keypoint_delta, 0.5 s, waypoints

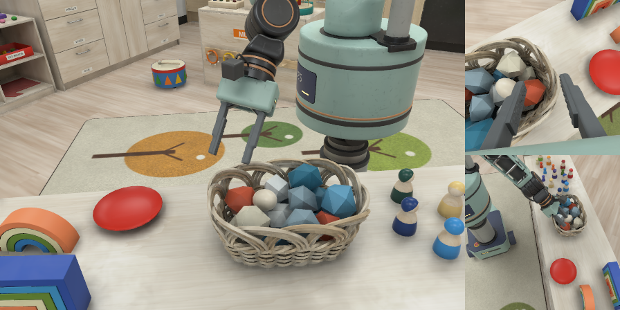R -20 315 489, -33 74 -58, -93 -15 33, 43. Camera 450, -2 53 84, 100 4 0

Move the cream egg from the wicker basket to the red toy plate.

R523493501570525544567520475
